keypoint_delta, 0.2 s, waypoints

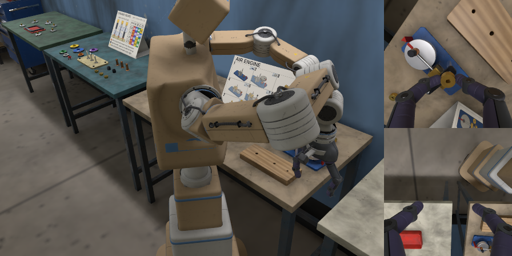R 284 637 669, 0 100 0, -63 0 77, 80, tips 0 -49 146, 0 48 147. L 390 816 1135, 0 100 0, -100 0 7, 20, tips 0 19 145, 0 -18 146. Base. Camera 1794, -4 55 83, 100 7 0

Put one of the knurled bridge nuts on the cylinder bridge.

R500500500503500497497500504t500500500i500500500 L499500502516501500486501502t500494498i500510496 B500500500
